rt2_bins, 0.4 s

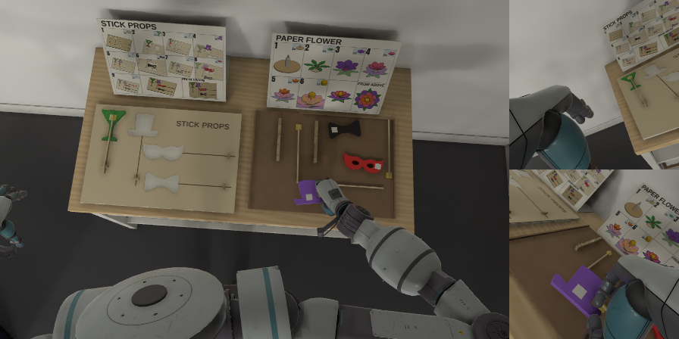R 375 -448 59, -1 0 -100, 99 15 -1, 5, tips 25 40 134, 27 74 136, 9 55 79. L 403 465 271, 0 0 -100, -100 0 0, 119, tips 21 14 152, 30 -130 154, 6 -130 154. Base. Camera 162 -167 1504, 23 -4 -97, -13 -99 1

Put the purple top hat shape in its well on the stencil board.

0 170 183 132 128 128 124 255 128 128 128 128 128 128 128 128 128 128 128 128 128 128 128 0 128 128 128 128 128 128 128 128 128 128 128 128
